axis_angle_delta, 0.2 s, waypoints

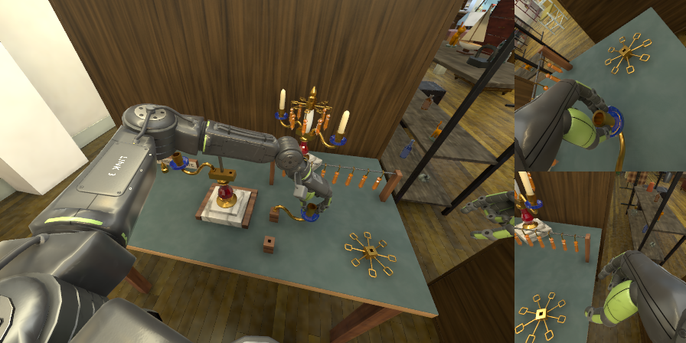R 519 -303 202, 0 50 -87, 100 0 0, 34, tips 15 13 124, 16 80 126, 6 43 74, -10 40 66, -21 39 59. L 504 32 89, -2 6 -100, -43 90 6, 21, tips 15 -29 124, 24 -64 125, 7 -66 124, -10 -42 56, -22 -42 51. Base. Head 24 42. Camera 99 32 573, 68 30 -67, 41 -91 0

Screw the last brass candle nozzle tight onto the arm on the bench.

right position: 0.0 0.0 0.0; rotation: -0.80 0.60 -0.04 0.1; gripper: 3.4; thumb: 0.0 0.0 0.0; index: 0.0 0.0 0.0; middle: 0.0 0.0 0.0; ring: 0.0 0.0 0.0; little: 0.0 0.0 0.0
left position: 0.1 0.1 0.0; rotation: 0.32 0.56 0.77 0.4; gripper: 0.6; thumb: -0.1 -1.1 -0.3; index: -0.1 0.6 -0.2; middle: 0.0 0.5 -0.2; ring: 0.0 0.0 0.0; little: 0.1 0.0 0.0
base: 0.0 0.0 0.0
